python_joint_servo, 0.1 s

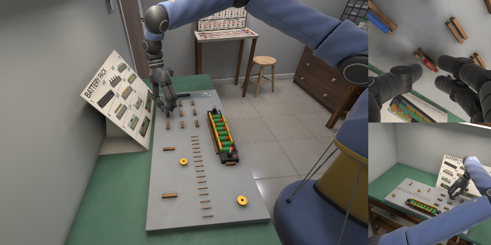R joints -22 114 15 90 -70 40 -1, 661 -686 884, 8 33 -94, -28 91 30, 17, tips 0 -21 177, 15 19 178, -15 18 178. Torso joints 470. Base. Camera 930 -92 1332, -40 -66 -64, -83 55 -5
arm.servo_j([-0.393, 1.985, 0.255, 1.571, -1.228, 0.691, -0.013])
arm.gripper.move(0.017)
arm.move_thumb(0.000, -0.021, 0.177)
arm.move_index(0.015, 0.019, 0.178)
arm.move_middle(-0.015, 0.018, 0.178)
torso.move(0.470)
base.move(0.000, 0.000, 0.000)

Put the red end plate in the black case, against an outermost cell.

arm.servo_j([-0.410, 2.040, 0.241, 1.557, -1.235, 0.719, -0.100])
arm.gripper.move(0.012)
arm.move_thumb(0.000, -0.017, 0.176)
arm.move_index(0.015, 0.016, 0.177)
arm.move_middle(-0.015, 0.015, 0.177)
